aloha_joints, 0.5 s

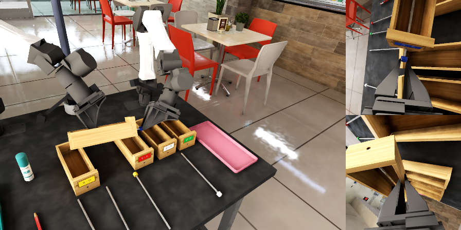R joints 56 1 113 25 101 -44, 338 -2 945, 52 42 -74, -83 3 -56, 6. L joints 3 -9 130 25 57 91, 380 152 948, 44 -57 -70, -84 3 -55, 12. Camera 922 -90 1402, -70 45 -56, 49 87 9
[0.060, -0.152, 2.275, 0.428, 1.002, 1.592, 0.17, 0.976, 0.019, 1.970, 0.444, 1.769, -0.770, 0.07]

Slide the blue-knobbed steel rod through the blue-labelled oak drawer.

[0.040, -0.195, 2.262, 0.498, 1.037, 1.563, 0.10, 0.980, 0.019, 1.969, 0.425, 1.744, -0.771, 0.00]
